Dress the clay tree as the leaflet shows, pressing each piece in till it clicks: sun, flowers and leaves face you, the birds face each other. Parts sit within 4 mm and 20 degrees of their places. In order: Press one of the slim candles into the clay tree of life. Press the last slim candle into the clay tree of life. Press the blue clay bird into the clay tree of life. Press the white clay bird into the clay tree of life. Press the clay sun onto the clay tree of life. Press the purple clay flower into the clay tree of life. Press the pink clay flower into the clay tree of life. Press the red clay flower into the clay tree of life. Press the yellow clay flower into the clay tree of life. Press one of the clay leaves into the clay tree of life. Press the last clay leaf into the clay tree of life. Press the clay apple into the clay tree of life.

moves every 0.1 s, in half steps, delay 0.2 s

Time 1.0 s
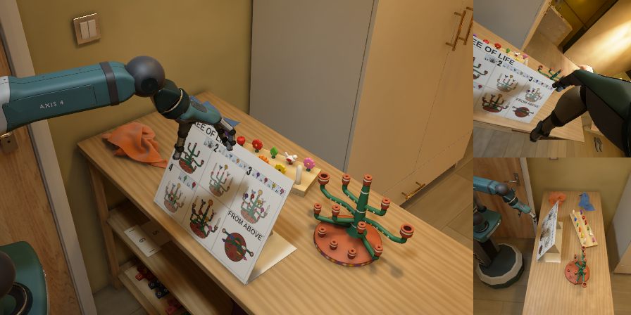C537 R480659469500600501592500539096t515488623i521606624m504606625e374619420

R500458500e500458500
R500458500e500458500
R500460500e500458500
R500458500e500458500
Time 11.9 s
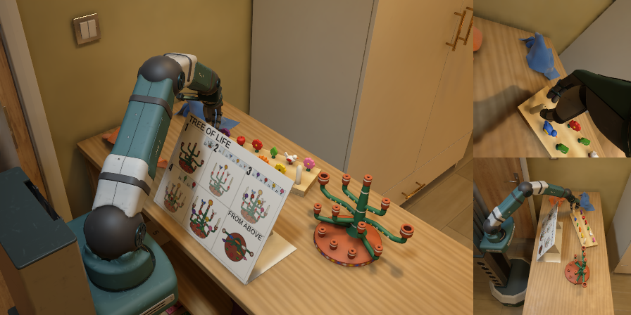C537 R479733591497599490525511596023t515529625i521567626m504566625e458632493

R501528498t500505500i500494500m500495500
R501512498t500505500i500494500m500495500
R500504500t500503500i500494500m500495500
R500502500t499500500i500494500m500500499
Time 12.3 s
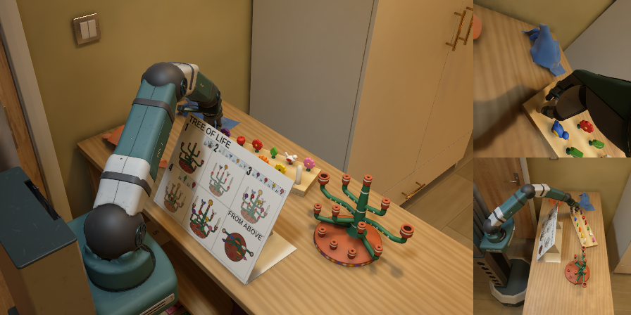C537 R480738591497599490525510596012t516533625i521560626m504561626e458636495

Rt500507498i500497499m500498499
Rt501517494i499493496m500496498
Rt502524491i499489495m500493498
Rt502521492m500493497
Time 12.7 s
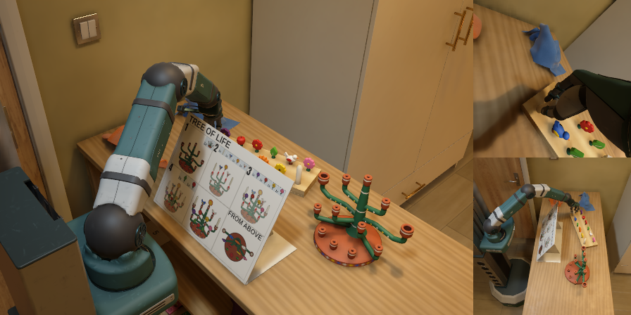C537 R480738591497599490525510596010t515534625i521558625m504560625e458636495

Rt501515495i500491497
Rm501493497
R500498500
R500484500
